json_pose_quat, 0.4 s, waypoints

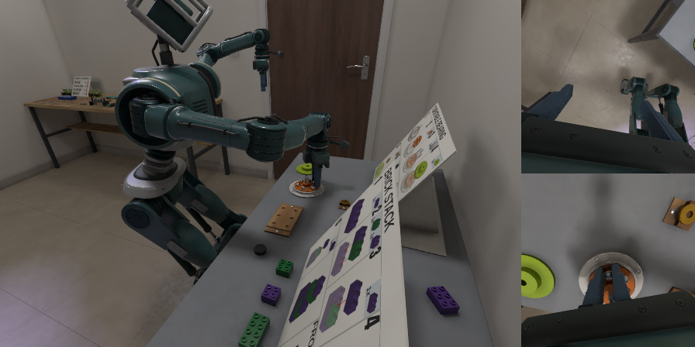R 494 -58 31, 0 0 -100, 18 -98 0, 14. L 299 424 275, 0 0 -100, 0 -100 0, 110. Base. Camera 384 -884 490, -9 89 -46, 100 7 -6
{"right": {"position": [0.494, -0.058, 0.031], "rotation": [0.001, 0.996, 0.090, -0.001], "gripper": 0.014}, "left": {"position": [0.299, 0.424, 0.275], "rotation": [0.000, 1.000, 0.000, 0.000], "gripper": 0.110}, "base": [0.000, 0.000, 0.000]}

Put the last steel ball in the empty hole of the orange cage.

{"right": {"position": [0.494, -0.058, 0.028], "gripper": 0.028}}
